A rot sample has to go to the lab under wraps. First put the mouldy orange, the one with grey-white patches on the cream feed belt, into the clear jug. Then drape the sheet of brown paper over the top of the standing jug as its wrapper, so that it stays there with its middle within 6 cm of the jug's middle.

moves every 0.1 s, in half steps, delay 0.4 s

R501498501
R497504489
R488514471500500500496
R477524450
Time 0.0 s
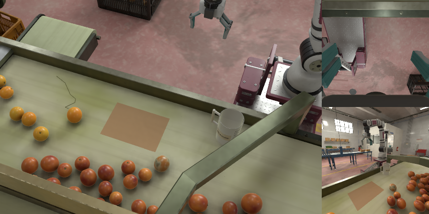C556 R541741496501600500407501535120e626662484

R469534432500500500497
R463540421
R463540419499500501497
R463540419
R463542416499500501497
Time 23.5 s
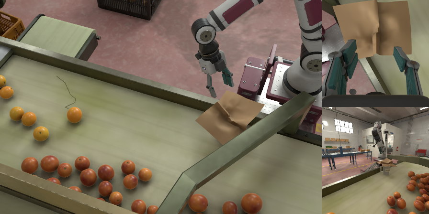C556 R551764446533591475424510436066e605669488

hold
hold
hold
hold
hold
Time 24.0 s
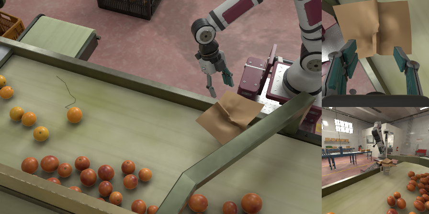C556 R551764446533591475424510436066e605669488

hold
hold
hold
hold
hold
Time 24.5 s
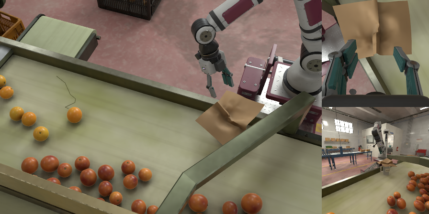C556 R551764446533591475424510436066e605669488

done
